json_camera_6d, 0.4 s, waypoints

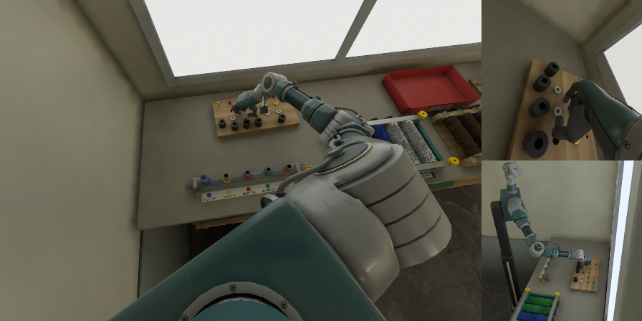R 18 -207 867, 0 39 92, -98 -20 9, 18, tips 17 24 106, 17 70 108, 7 44 74, -10 41 66, -21 39 60. Base. Head -34 66. Camera 754, 0 -40 -91
{"arm": {"position": [0.018, -0.207, 0.867], "rotation": [-0.220, 0.899, -0.379, -0.976, -0.201, 0.090], "gripper": 0.018, "thumb": [0.017, 0.024, 0.106], "index": [0.017, 0.070, 0.108], "middle": [0.007, 0.044, 0.074], "ring": [-0.010, 0.041, 0.066], "little": [-0.021, 0.039, 0.060]}, "base": [0.000, 0.000, 0.000], "head": [-0.602, 1.151]}

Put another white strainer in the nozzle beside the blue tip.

{"arm": {"position": [0.018, -0.198, 0.886], "rotation": [-0.219, 0.900, -0.378, -0.976, -0.200, 0.090], "gripper": 0.018, "thumb": [0.017, 0.023, 0.107], "index": [0.016, 0.070, 0.107], "middle": [0.007, 0.044, 0.074], "ring": [-0.010, 0.040, 0.065], "little": [-0.021, 0.039, 0.060]}, "base": [0.000, 0.000, 0.000], "head": [-0.602, 1.151]}
